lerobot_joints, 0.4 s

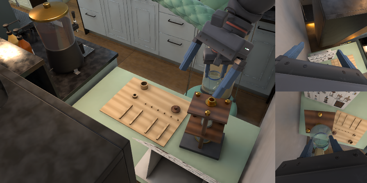R joints 100 5 -100 83 -79 82 -133, 773 224 477, 0 0 -100, 50 -87 0, 53. L joints 124 -12 134 51 71 62 123, 1131 300 773, 56 -20 -81, -40 -91 -5, 110. Torso joints 900. Camera 1533 450 1164, -53 -46 -72, -60 80 -7
{"right_j1.pos": 100.0, "right_j2.pos": 4.8, "right_j3.pos": -100.3, "right_j4.pos": 83.0, "right_j5.pos": -79.2, "right_j6.pos": 81.9, "right_j7.pos": -133.4, "right_grip.pos": 48, "left_j1.pos": 123.8, "left_j2.pos": -12.3, "left_j3.pos": 133.8, "left_j4.pos": 51.0, "left_j5.pos": 70.8, "left_j6.pos": 62.3, "left_j7.pos": 123.2, "left_grip.pos": 100, "t1.pos": 899.9}

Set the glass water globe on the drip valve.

{"right_j1.pos": 99.1, "right_j2.pos": 3.4, "right_j3.pos": -100.7, "right_j4.pos": 81.6, "right_j5.pos": -79.9, "right_j6.pos": 81.2, "right_j7.pos": -133.3, "right_grip.pos": 41, "left_j1.pos": 123.8, "left_j2.pos": -12.4, "left_j3.pos": 133.8, "left_j4.pos": 51.0, "left_j5.pos": 70.8, "left_j6.pos": 62.3, "left_j7.pos": 123.2, "left_grip.pos": 100, "t1.pos": 900.1}
